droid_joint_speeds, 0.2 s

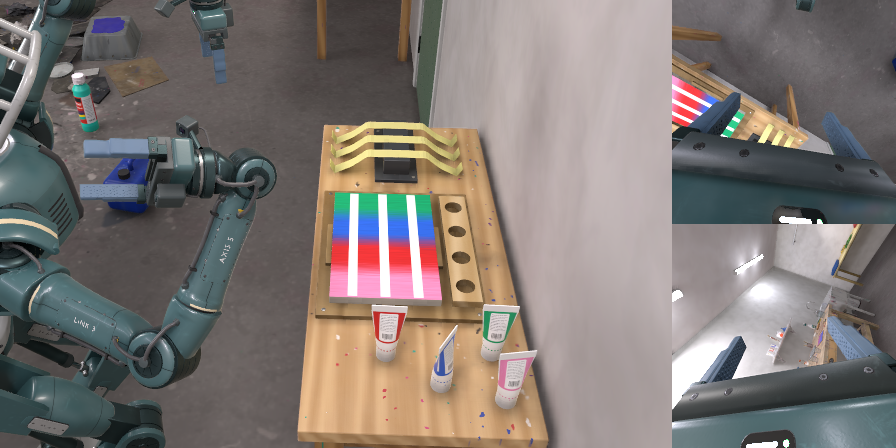R joints 78 50 -26 91 46 108 42, 218 -386 443, -97 3 23, -18 50 -85, 110. L joints 147 6 -131 53 -29 105 -146, 472 92 322, 0 0 -100, 0 100 0, 110. Torso joints 258. Base. Camera 252 -1158 957, 28 71 -64, 94 -35 1

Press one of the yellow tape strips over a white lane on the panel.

[0.40, -0.09, -0.73, -0.06, -1.23, -0.03, -0.56, 0.00, 0.00, 0.00, 0.00, -0.01, 0.00, 0.01, 0.00, 0.00, -0.004, 0.000, 0.000, 0.00]
